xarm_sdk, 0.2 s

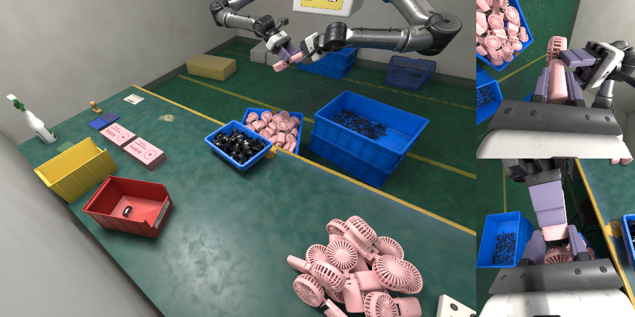R 428 38 1020, 7 84 -54, 100 -8 0, 42. L 431 79 1026, -8 -82 -57, -5 -57 82, 25. Base. Camera 1329 502 1437, -50 -47 -73, -62 78 -8
right.set_servo_cartesian([427.8, 37.6, 1019.9, -179.7, -57.5, 85.0])
right.set_gripper_position(377)
left.set_servo_cartesian([431.3, 79.3, 1025.7, 124.9, 0.2, -5.1])
left.set_gripper_position(222)
base.move(0.0, 0.0, 0.0)

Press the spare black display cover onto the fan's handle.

right.set_servo_cartesian([429.7, 36.8, 1021.0, -179.9, -57.4, 85.1])
right.set_gripper_position(289)
left.set_servo_cartesian([433.6, 79.6, 1027.0, 125.0, 0.1, -5.1])
left.set_gripper_position(4)
base.move(-2.5, 0.3, -0.2)
